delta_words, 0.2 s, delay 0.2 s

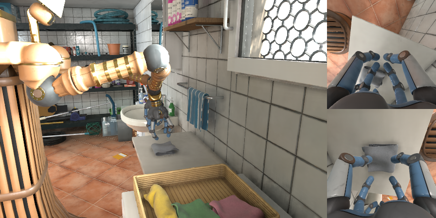R -21 499 1329, 13 99 3, -86 10 50, 80, tips 0 -49 179, 50 0 179, 0 50 178, -50 0 179. L -67 495 1525, 0 100 0, 17 0 99, 22, tips 0 21 178, 20 0 178, 0 -21 178, -22 0 178. Base. Camera 611, 0 25 97, 100 1 0

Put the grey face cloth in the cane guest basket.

R left 56 down 3 near 12 tipaway 4 tipright 14 open 1t500501500i500500500m500500500r500500500 L right 12 down 4 near 23 ccw 4 close 13t500496499i494500498m500506498r506500498 B500500500
